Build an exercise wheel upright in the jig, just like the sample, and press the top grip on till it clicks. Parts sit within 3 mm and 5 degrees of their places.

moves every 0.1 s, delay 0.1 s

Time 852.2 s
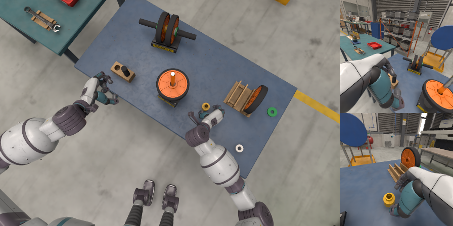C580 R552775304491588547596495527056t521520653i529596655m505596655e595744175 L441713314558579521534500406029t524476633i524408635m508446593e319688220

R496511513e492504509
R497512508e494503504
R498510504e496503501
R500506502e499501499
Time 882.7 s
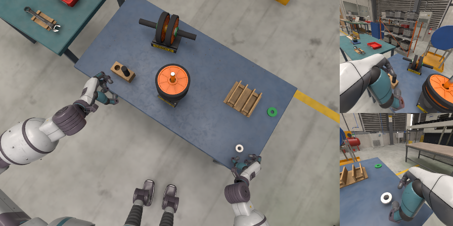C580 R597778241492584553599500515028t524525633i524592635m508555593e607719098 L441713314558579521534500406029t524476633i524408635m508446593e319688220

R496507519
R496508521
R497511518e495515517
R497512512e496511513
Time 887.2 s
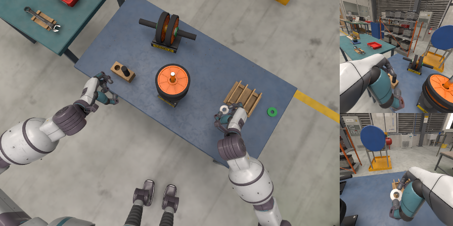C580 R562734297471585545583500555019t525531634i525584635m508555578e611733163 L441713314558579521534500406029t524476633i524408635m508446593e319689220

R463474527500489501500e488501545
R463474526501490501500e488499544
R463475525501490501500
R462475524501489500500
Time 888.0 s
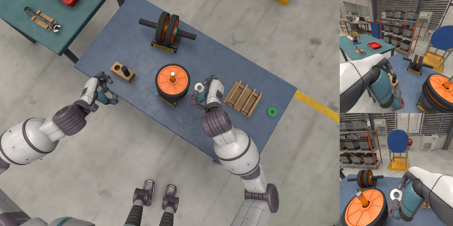C580 R531714317459585534564500577019t525531634i525584635m508555578e598731200 L441713314558579521534500406029t524476633i524408635m508446593e319688220

R466480517500491500500
R473485513500493500500
R482489509501495500500
R491495504
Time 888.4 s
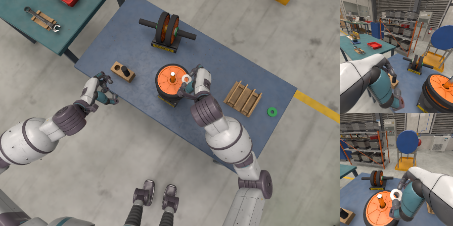C580 R518707323456585529555500584019t525531634i525584635m508555578e591728214 L441713314558579521534500406029t524476633i524408635m508446593e319688220

hold
hold
R501500500500500501500
hold
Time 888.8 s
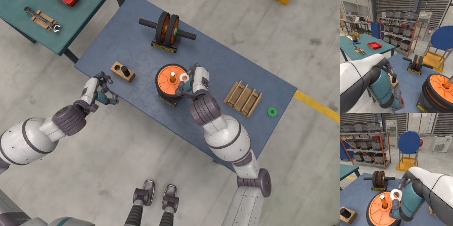C580 R516706324455584529554499584019t525531634i525584635m508555578e590728215 L441713314558579521534500406029t524476633i524408635m508446593e319688220

hold
R496500502498500499500
R492500506495500498500
R486500511492500496500
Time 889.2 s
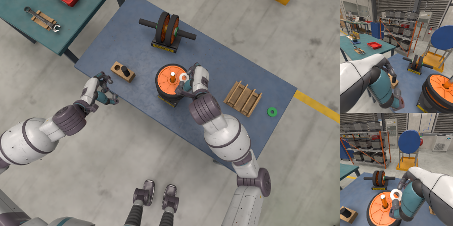C580 R515706324455585527554501584019t525531634i525584635m508555578e590727216 L441713314558579521534500406029t524476633i524408635m508446593e319688220

R482500514489500495500
R478500516487500494500
R478500516486500494500e476476540
R482504512489500494500
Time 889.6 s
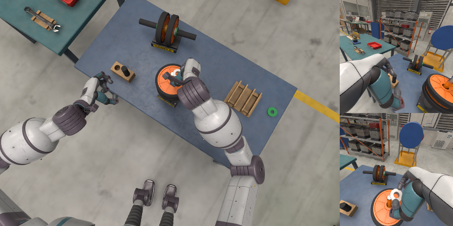C580 R508706329461591514554511583019t525531634i525584635m508555578e582722229 L441713314558579521534500406029t524476633i524408635m508446593e319688220

R489507508493500496500
R495509504497500498500
R499508501
R500509499
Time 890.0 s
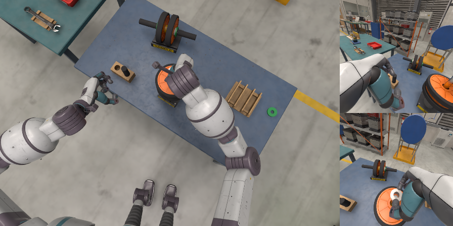C580 R504709332466594505555515582019t525531634i525584635m508555578e576717237 L441713314558579521534500406029t524476633i524408635m508446593e319688220

R500508500
R500504500500500500500
hold
R500500500
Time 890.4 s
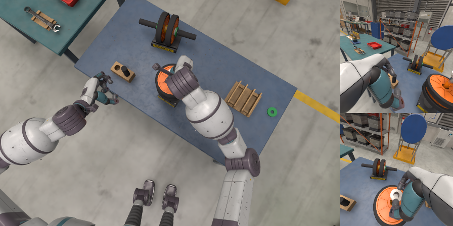C580 R504712332466594505555516582019t525531634i525584635m508555578e576718236 L441713314558579521534500406029t524476633i524408635m508446593e319688220

hold
R500502500
R500509500
R500518500
R500530500
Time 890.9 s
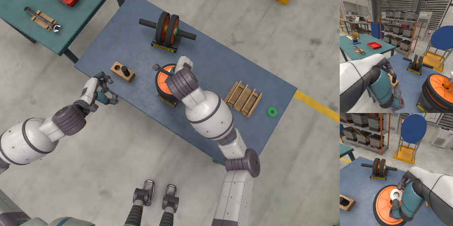C580 R504714332466594505555515582019t525531634i525584635m508555578e576719235 L441713314558579521534500406029t524476633i524408635m508446593e319688220

R500537500e503514485
R500534500
R500525500
R500517500
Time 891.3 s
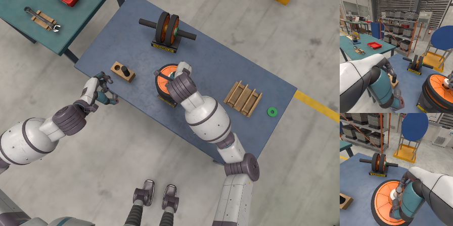C580 R504727332466594505555516582019t525531634i525584635m508555578e577724230 L441713314558579521534500406029t524476633i524408635m508446593e319688220

R500513500
R501507500t500514493i502489497
hold
R500500500
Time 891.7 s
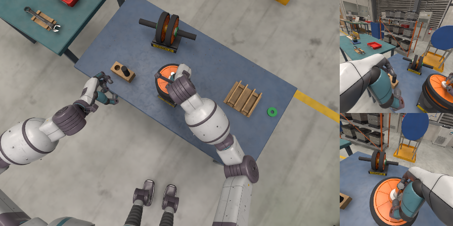C580 R504732332466594505555516582019t525531634i525584635m508555578e577726228 L441713314558579521534500406029t524476633i524408635m508446593e319688220

hold
Rt500511496i501491498
Rt500504498i500497499
Rt500499500i500500499
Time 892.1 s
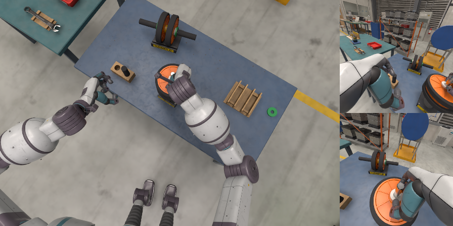C580 R504732332466594505555515582019t525531634i525585635m508555578e577726227 L441713314558579521534500406029t524476633i524408635m508446593e319688220

Ri500501500
Rt500499500
Rt500499500i500501500
Rt500496500i500503500
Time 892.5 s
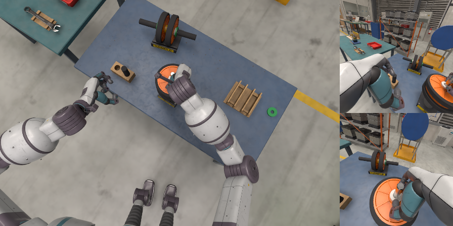C580 R504732332466594505555515582021t525530634i525586635m508555578e577726227 L441713314558579521534500406029t524476633i524408635m508446593e319688220

Rt500493500i499507499m500499504
Rt500495500i499506500m500500507
Rt500498499m500501509
Rm500500508
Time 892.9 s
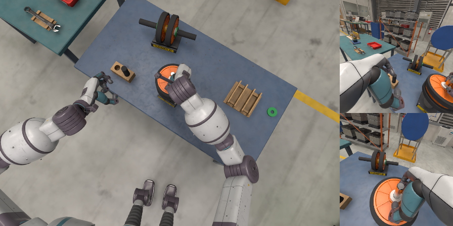C580 R504732332466594505555515582030t525523634i524592635m508555583e577726227 L441713314558579521534500406029t524476633i524408635m508446593e319688220

Rm500500507
Rm500499505
hold
R501499500t499498503i499502503
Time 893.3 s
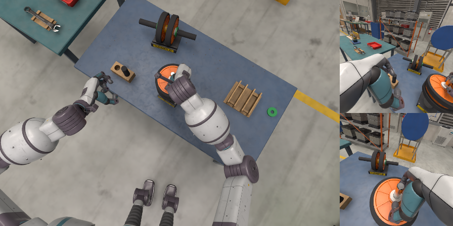C580 R504732332466594505555515582029t525524633i524593635m508555592e577726227 L441713314558579521534500406029t524476633i524408635m508446593e319688220

R508497499t499498504i499503505
R516495498
R526491496t499499503
R533485494t499499502e523492491
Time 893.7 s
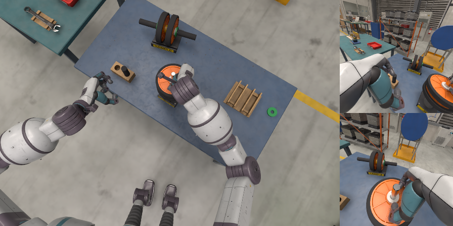C580 R510730331466594505555515582033t523522637i523596640m508554592e580726226 L441713314558579521534500406029t524476633i524408635m508446593e319688220

R540477493500501500500e527487491
R543474492500502500500e527487490
R546486489501506500500e527495482
R549503486502510500500e527503471
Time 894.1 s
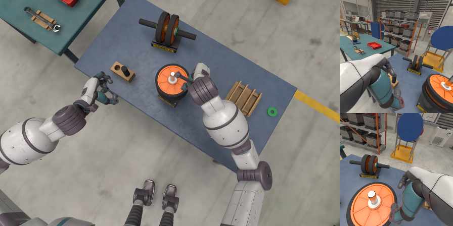C580 R525721328466594507556515581034t523521639i523596640m508554592e589722223 L441713314558579521534500406029t524476633i524408635m508446593e319688220

R550518484503513499500
R549522484504514499500
R548526483504514499500
R547526484504514499500e520508459
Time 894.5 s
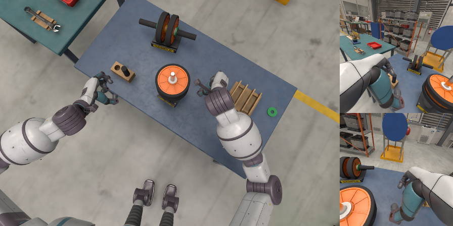C580 R545728323468593517570511570034t523521639i523596640m508554592e599725209 L441713314558579521534500406029t524476633i524408635m508446593e319688220

R547526484504514499500
R547526484503514499500
R547526484503514499500
R547525484504514499500e512504463
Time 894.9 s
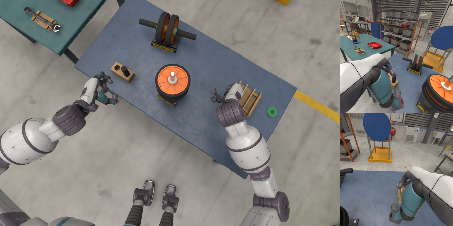C580 R565738317473592528583507556034t523521639i523596640m508554592e606728192 L441713314558579521534500406029t524476633i524408635m508446593e319688220

R547526484504515499500e512503464
R547526484504515499500e510502466
R546526484504514499500e507503468
R547526484504514499500e505502469
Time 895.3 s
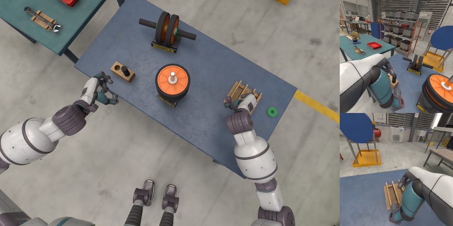C580 R584749311480591537592504538034t523521639i523596640m508554592e611729178 L441713314558579521534500406029t524476633i524408635m508446593e319688220

R547526484504514499500e504502471
R546525484504515499500e502502474
R546526484504515499500e501503477
R546526485504514499500e499504479
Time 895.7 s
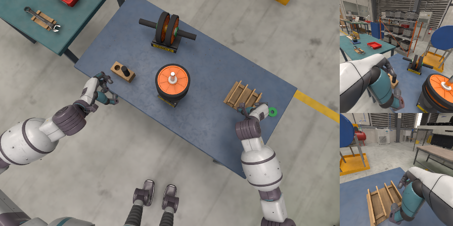C580 R604759304489588545598502519034t523521639i523596640m508554592e613730165 L441713314558579521534500406029t524476633i524408635m508446593e319688220

R547527485504514498500e498504481
R546526484504515498500e497504484
R546525484504515499500e496505487
R545526485504514499500e495506489
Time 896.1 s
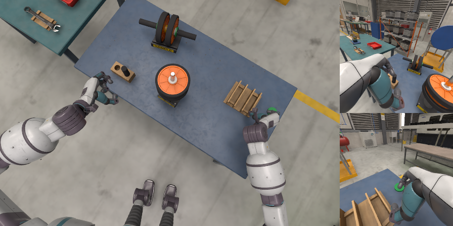C580 R623770298500586551600500499034t523521639i523596640m508554592e613731157 L441713314558579521534500406029t524476633i524408635m508446593e319688220

R542523487503513499500e495505492
R536520488503512499500e495505495
R526514492502509499500
R516511494501506499500
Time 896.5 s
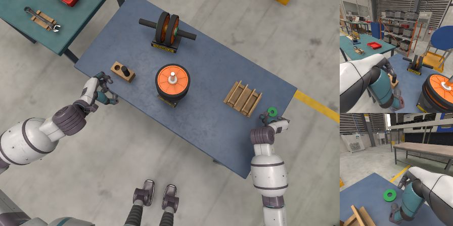C580 R640778293509583555598501482034t523521639i523596640m508554592e611733154 L441713314558579521534500406029t524476633i524408635m508446593e319688220

R508504498
hold
hold
hold
R502502506
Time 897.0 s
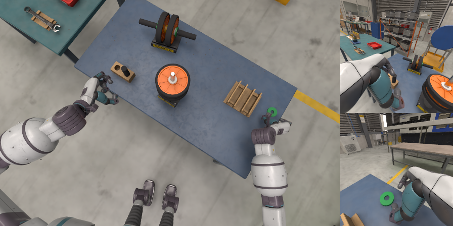C580 R643780293512583555598500479034t523521639i523596640m508554592e610734153 L441713314558579521534500406029t524476633i524408635m508446593e319688220

R503504512
R504507518
R504509520
R504511518e495503517
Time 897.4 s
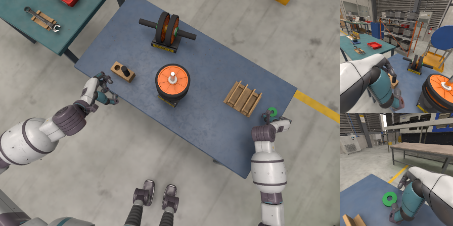C580 R645782297512583555598500479034t523521639i523596640m508554592e609735158 L441713314558579521534500406029t524476633i524408635m508446593e319688220

R503512513e496502513
R502512507501500500500e496503507
R500511504e496503503
R500509501
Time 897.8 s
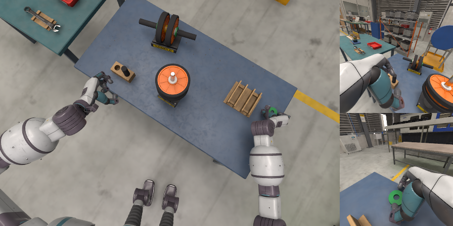C580 R646786303512583555598500479034t523521639i523596640m508554592e606737163 L441713314558579521534500406029t524476633i524408635m508446593e319688220

R500505500t501502496i500498497
R500506499t501505495i501495495
hold
R500503500t500500501i500500501
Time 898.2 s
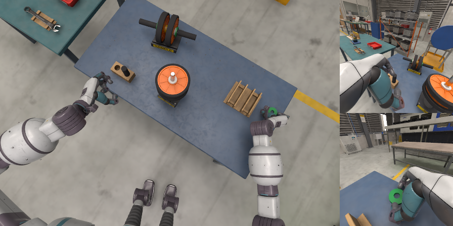C580 R646789303512583555598500479031t524523635i524594637m508554592e606737164 L441713314558579521534500406029t524476633i524408635m508446593e319688220

R500502500t499501502i500497501m500500499
Rm500500497
Rt499503499i500496499
Rm500500497
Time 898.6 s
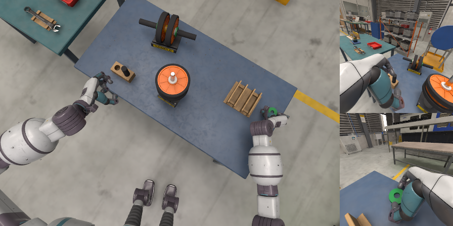C580 R646789303512582555598500479030t525523636i524593637m508554591e606737164 L441713314558579521534500406029t524476633i524408635m508446593e319688220

hold
R500503500
hold
R500502500
R500499500
R500494500
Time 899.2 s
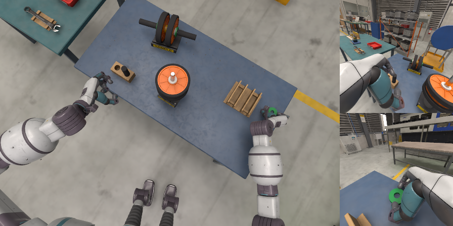C580 R646789303512583555598500479030t525523635i524592636m508554588e606737164 L441713314558579521534500406029t524476633i524408635m508446593e319688220

R500487500
R499481500m500500499
R496472500500499500500t500504499
R491465501500497500500i501497499e511490498
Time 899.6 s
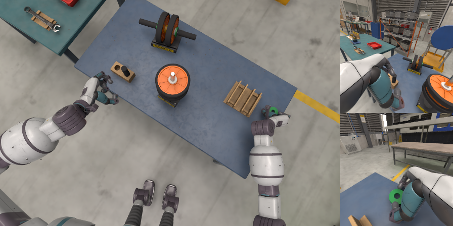C580 R646784303512583555598500479029t523524635i524592636m508554588e607737163 L441713314558579521534500406029t524476633i524408635m508446593e319688220

R480464504500494500500t501505499i501496499m500500498e511490497
R470470505500492500500t501506499e508493498
R463476506500490500500i500495498m500500498e504496498
R461478507500489500500t501507499i501494498e504497499
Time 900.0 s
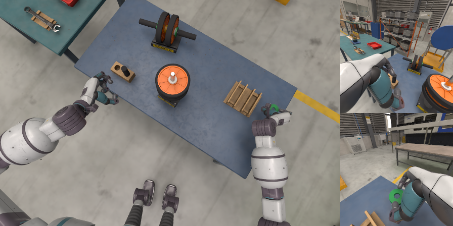C580 R638771304508582556599500486029t524524635i525592636m508554586e610733162 L441713314558579521534500406029t524476633i524408635m508446593e319688220

R459479507500488501500i501493498m500500498e503497500
R459480507499488501500t501508498e503497502
R460478507500489500500i501492498e502496504
R460479507500489500500e502497505
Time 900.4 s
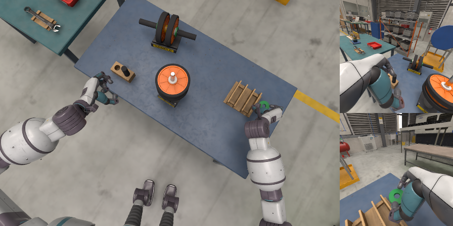C580 R621762307499583556600500501029t524524635i525592636m508555584e611732162 L441713314558579521534500406029t524476633i524408635m508446593e319688220

R460479507500488501500t500510497i501491497m500500498e502498506
R461478508500488501500e502498508
R460478507500489501500e501498509
R460479507500489500500t501511497i502489497m500501499e500498510
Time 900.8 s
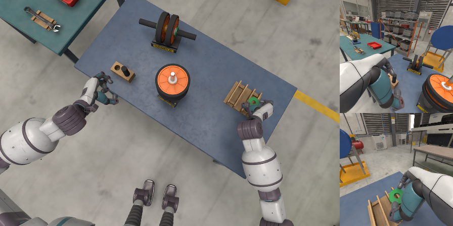C580 R605753309491583555599500517029t524524635i525592636m508555583e612732165 L441713314558579521534500406029t524476633i524408635m508446593e319688220

R460479507500488500500e499498512
R460479508500488501500t501513497i502488496m500501498e499498513
R460479508500489501500e498499515
R460479508500489501500e497499517
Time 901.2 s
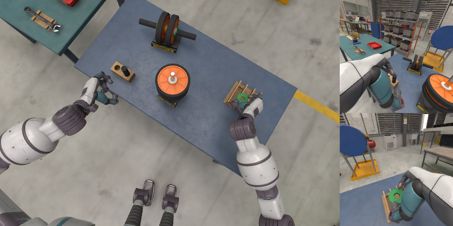C580 R588745312482583553595500532029t524524635i525592636m508556581e611731170 L441713314558579521534500406029t524476633i524408635m508446593e319688220

R459480507500488501500t501514496i501487496m500500499e496499517
R460478507500488500500e496499519
R460478507500489500500e495498520
R460479507500489501500e494499522
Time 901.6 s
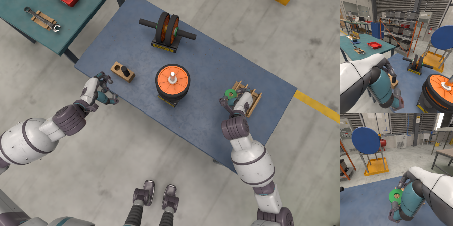C580 R571736315474583550588500547029t524524635i524592636m508556580e610731177 L441713314558579521534500406029t524476633i524408635m508446593e319688220

R460478508500489501500e493498523
R460480508500488500500e493499524
R460478508500488500500e492497525
R460480507500488501500e491497526
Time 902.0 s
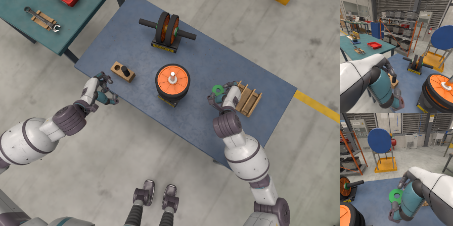C580 R554727318467583545580499560029t525524635i524592636m508556580e607730187 L441713314558579521534500406029t524476633i524408635m508446593e319688220

R460478508500489501500e489497527
R459479508500489501500e488496528
R460478508500489500500
R460479507500489500500
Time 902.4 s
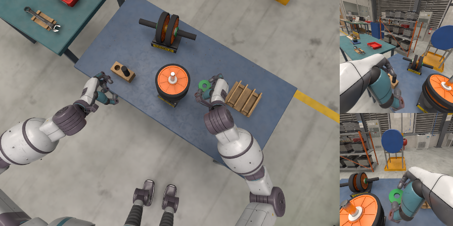C580 R537718320460583539570500572029t525524635i524592636m508556580e602729198 L441713314558579521534500406029t524476633i524408635m508446593e319688220

R461480507500489501500
R464481507500490501500
R472486506500492500500
R482490504500494500500e495494514
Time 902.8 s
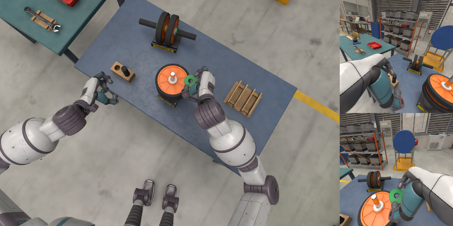C580 R521710323454583533558500581029t525524635i524592636m508556580e596727209 L441713314558579521534500406029t524476633i524408635m508446593e319688220

R492495501
R498498500
hold
hold
